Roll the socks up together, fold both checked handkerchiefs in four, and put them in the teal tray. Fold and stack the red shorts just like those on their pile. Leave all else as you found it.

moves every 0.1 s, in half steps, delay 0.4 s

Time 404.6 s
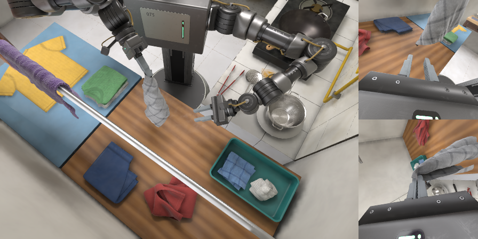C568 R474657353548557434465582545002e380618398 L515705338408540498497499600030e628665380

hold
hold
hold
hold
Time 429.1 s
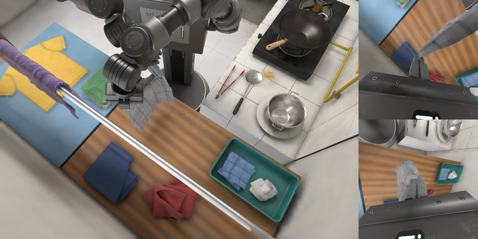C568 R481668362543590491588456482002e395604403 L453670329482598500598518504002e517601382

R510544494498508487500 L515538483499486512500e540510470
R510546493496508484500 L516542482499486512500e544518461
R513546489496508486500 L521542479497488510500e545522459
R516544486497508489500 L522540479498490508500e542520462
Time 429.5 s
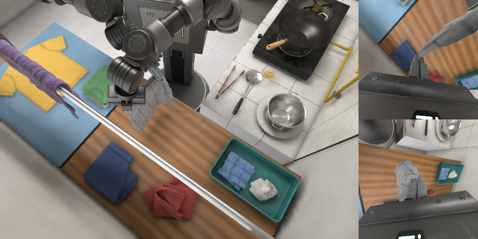C568 R482672361546588489586453480002e392608400 L454673328479598498597521509002e521601379

R523540486 L527538479498492506500
R528536483499502496500 L531536478499494504500
R533536480 L532534476
R533534478 L532534476
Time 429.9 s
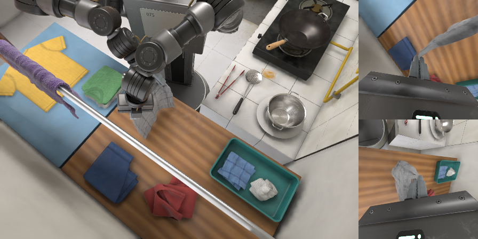C568 R484682359553583484580444477002e389615395 L458682324472596495594528517002e530604372

R533534478501500498500 L532534476e524520476
R534532476 L534532476e529524473
R536532477 L534532476
R536534477 L534532476
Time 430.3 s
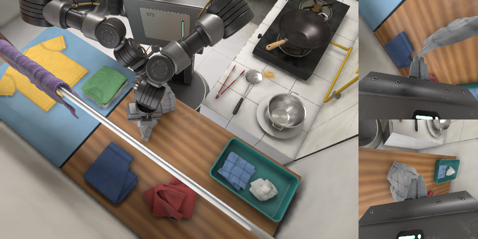C568 R488688356555582483578442476002e392619391 L463688320470595493593530520002e534606368

R533534478 L534534476
R533534478 L532534476
R533534478 L532534476
R534534476 L532534476
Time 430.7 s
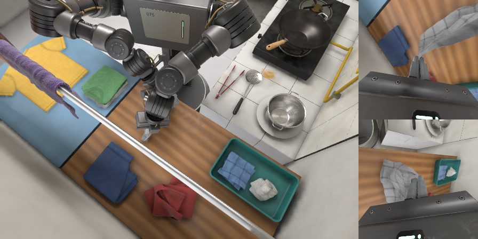C568 R496695351556581483577442475002e401624384 L470695315470595493593530520002e540611363

R533536478 L531534478e522526479
R533536478 L531534478e527532477
R533536478 L533536478
R533534478 L532534476
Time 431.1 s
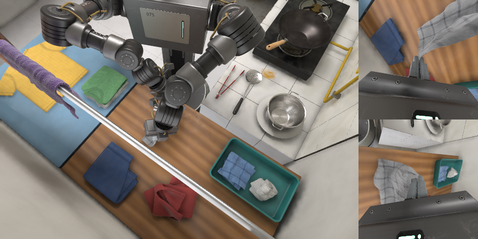C568 R501701347556581483578442475002e406628381 L476701311470595494593530520002e542614360

R531532480 L529532479
R528528483 L526528480
R522524488 L521524485
R517516490 L516516488
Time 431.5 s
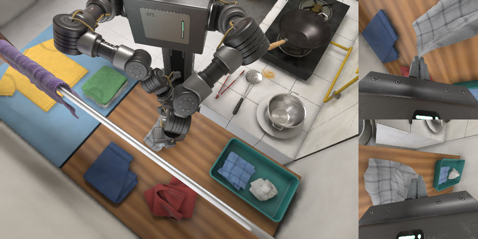C568 R508709342556581483577442475002e415635376 L483709306470595494593530520002e548621355

R510510494 L508510494
R505504497 L503504497
hold
hold
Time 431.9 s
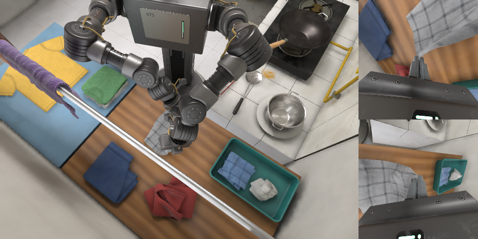C568 R513715338556581483578442475002e420639374 L488714302470595494593530520002e550624353

R501500502 L500500500
hold
hold
hold
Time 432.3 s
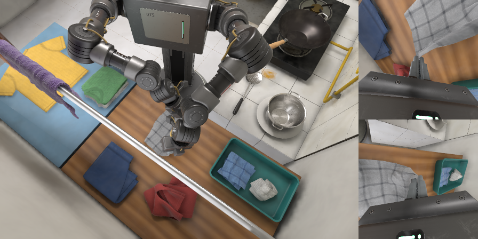C568 R514715338556581483578442475002e420640374 L489715302470595493593530520002e550624353

R502500499 L502500499
R507502496 L505500495500496500500
R512502493 L511502491
R518504488 L518504487499492502500
R523504484 L525506484499490502500
R528506481 L528506481499490502500
R531504480498502499500 L531506480500490500500e521512493
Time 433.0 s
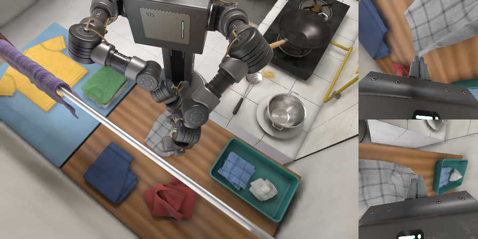C568 R515716337556581483578442475002e421640374 L489715301471595493593530521002e550624353

R529504479 L529504479500490500500e523516492
R526504480 L526504480500490500500e523516494
R523504486 L521504485500492500500
R515502490 L515504490500492500500
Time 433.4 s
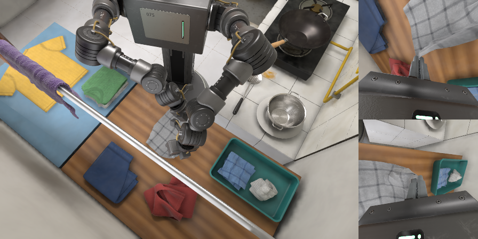C568 R520717333555581483578442475002e428642373 L495717298470595491591531527002e554626352

R510502494 L508500494
R505500497 L503500497
R502500499
hold
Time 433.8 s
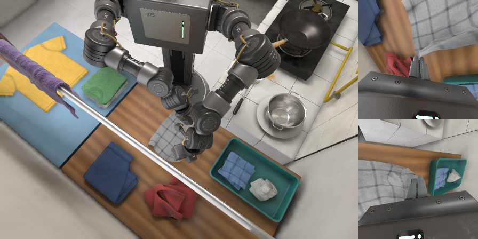C568 R525717330555581482577442475002e432643373 L499718295471595490590531532002e557628351

L500500500
hold
hold
R499500502
R497500503 L496500501
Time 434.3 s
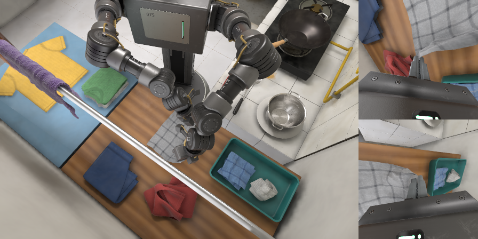C568 R526718330556581482577442475002e434644373 L500718294471595490589531533002e557629351

R492500506 L491500504498502499500
R485500508 L485500508
R477502514501498498500 L477500514500504500500
R470504517 L470502518500506500500
R465506519 L465506521500508500500
R463508521 L463508521500508500500
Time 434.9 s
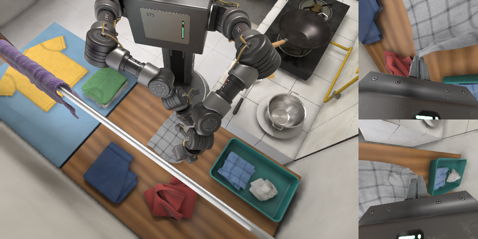C568 R524718330555581482577442475002e432644373 L499718295471595489590531532002e557628351

R462510523 L463512521500508500500
R465514521 L465514521500510500500
R467518522501498502500e470494502 L465518521501510498500
R467520522 L465520521501510498500
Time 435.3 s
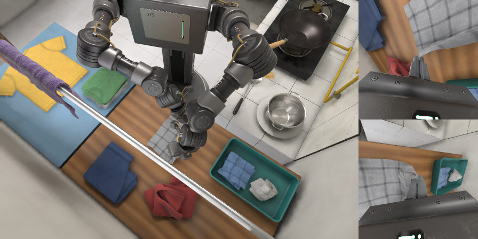C568 R518719334556581482577441476002e425643373 L492719299471595491591531528002e553628351

R465520521501498502500 L465522521501508498500
R465522521501498502500 L467522522501508498500
R467522520501498502500 L467522520501510498500
R467524520501498502500 L467522520501510498500
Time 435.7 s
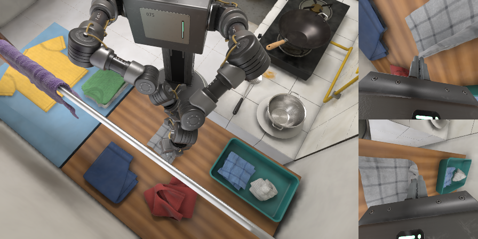C568 R512722338556581483578442476002e419643373 L486722302471596493593530523002e550629350

R469526520501500504500 L467524520501508498500
R469526520501500504500 L470524518499508498500
R471526521501498502500 L470526518499508496500
R472528519501498502500 L472528519501508496500
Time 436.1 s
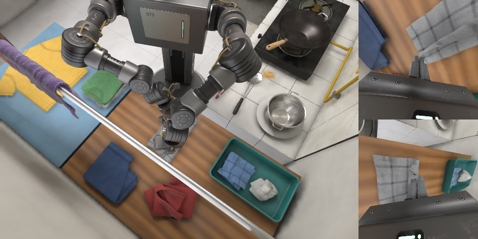C568 R505726342555582484579443477002e412644373 L479727307472596495595528516002e543632349

R472526517501498502500 L472528519501506498500
R475524516 L475524516501506498500
R480518513 L480518513
R484514512499500502500 L485514510501504498500
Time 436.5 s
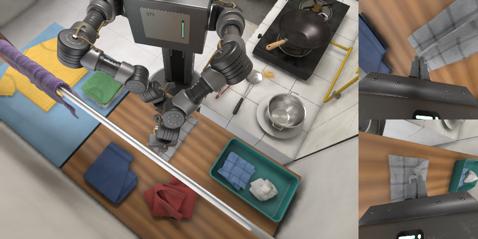C568 R499732346553584485580445477002e408646373 L473732310475597497596526511002e536634349

R490508507 L490508506
R497504503 L495504503
R499502502
hold
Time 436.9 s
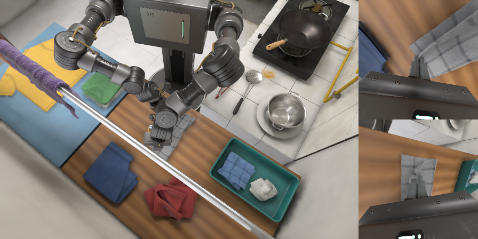C568 R494736349552584485581446477002e405648373 L469736313476597498597524509002e532637349

hold
R500500500
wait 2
R504498499 L502498499
R510492494 L507492496499498502500
